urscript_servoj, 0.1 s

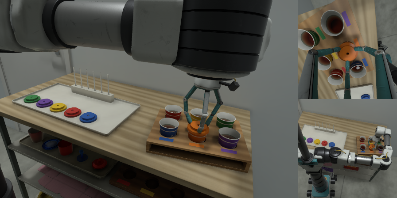R joints 81 104 -88 93 -88 81 46, 322 -620 107, 0 1 -100, -55 83 0, 53, tips 0 -33 199, 28 16 199, -28 17 199. Torso joints 373. Base. Camera -289 -568 478, 88 19 -43, 23 -97 5
servoj([1.4128, 1.8133, -1.5423, 1.6258, -1.5335, 1.4125, 0.7971])
rq_move(178)
set_thumb([0.000, -0.033, 0.199])
set_index([0.028, 0.016, 0.199])
set_middle([-0.028, 0.017, 0.199])
set_torso([0.373])
set_base([0.000, 0.000, 0.0000])

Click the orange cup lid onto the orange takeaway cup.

servoj([1.4127, 1.8130, -1.5402, 1.6277, -1.5366, 1.4147, 0.8003])
set_thumb([0.000, -0.034, 0.199])
set_index([0.029, 0.016, 0.199])
set_middle([-0.029, 0.017, 0.199])
